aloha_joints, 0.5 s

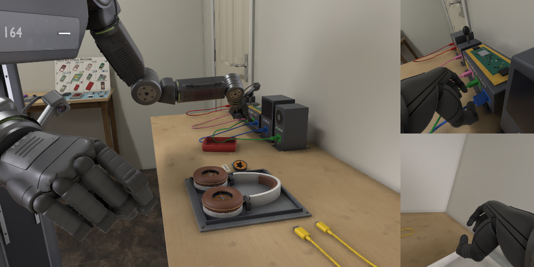R joints -12 57 -18 130 -20 -48 102, 478 -271 206, 62 24 -75, 76 -42 49, 10, tips 14 23 91, 15 56 91, 5 36 62, -8 34 56, -18 33 50. L joints 4 29 27 73 -16 -69 105, 388 665 48, 39 23 -89, 50 -86 0, 11, tips 14 -23 91, 14 -56 91, 5 -37 62, -8 -34 56, -18 -33 50. Torso joints 820. Base. Camera 603 -460 343, -33 90 -29, 94 34 -4
[0.075, 0.510, 0.480, 1.269, -0.277, -1.196, 1.830, 0.14, 0.014, -0.023, 0.091, 0.014, -0.056, 0.091, 0.005, -0.037, 0.062, -0.008, -0.034, 0.056, -0.018, -0.033, 0.050, -0.204, 0.999, -0.314, 2.274, -0.355, -0.846, 1.775, 0.13, 0.014, 0.023, 0.091, 0.015, 0.056, 0.091, 0.005, 0.036, 0.062, -0.008, 0.034, 0.056, -0.018, 0.033, 0.050, 0.820, 0.000, 0.000, 0.000]

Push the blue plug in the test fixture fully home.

[0.084, 0.506, 0.473, 1.233, -0.286, -1.167, 1.843, 0.14, 0.014, -0.022, 0.091, 0.014, -0.057, 0.091, 0.005, -0.037, 0.062, -0.008, -0.034, 0.056, -0.018, -0.033, 0.050, -0.204, 0.999, -0.314, 2.274, -0.355, -0.846, 1.775, 0.13, 0.014, 0.023, 0.091, 0.014, 0.056, 0.092, 0.005, 0.036, 0.062, -0.008, 0.034, 0.056, -0.018, 0.033, 0.050, 0.820, 0.000, 0.000, 0.000]
